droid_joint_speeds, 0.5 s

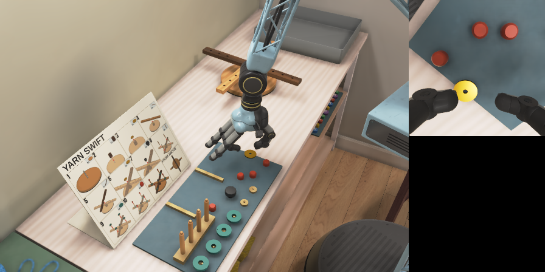R joints -35 44 1 122 -4 14 -17, 491 315 54, 0 0 -100, 54 84 0, 44, tips 0 -35 158, 30 121 160, 0 33 160, -30 122 159. Torso joints 580. Base. Camera -171 1125 1006, 55 -52 -65, -69 -73 -1

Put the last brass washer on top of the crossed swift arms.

[0.05, 0.04, 0.00, 0.01, -0.02, -0.05, -0.03, 0.71, 0.000, 0.000, 0.000, 0.000, -0.002, 0.002, 0.000, 0.000, 0.000, 0.000, 0.000, 0.000, 0.000, 0.000, 0.000, 0.000]
